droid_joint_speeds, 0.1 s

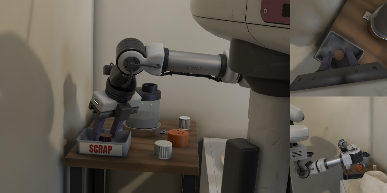R joints 40 103 -78 115 -94 81 58, 729 177 889, 39 15 -91, 34 -94 -1, 44. Torso joints 484. Base. Camera -268 428 1221, 92 -32 -22, -32 -95 4

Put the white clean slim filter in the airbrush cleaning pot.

[-0.01, 0.12, 0.19, -0.10, 0.19, 0.12, -0.07, 0.60, 0.001, 0.000, 0.000, 0.00]
